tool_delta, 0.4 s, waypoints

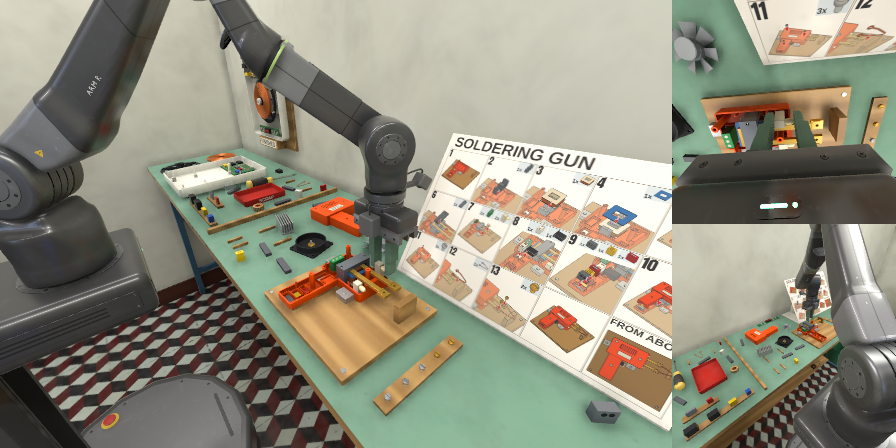R 70 338 474, 0 100 0, 61 0 -80, 26. Base. Camera 402, -3 47 88, 100 5 0

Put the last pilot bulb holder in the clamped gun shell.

R499500517500500500495 B500500500
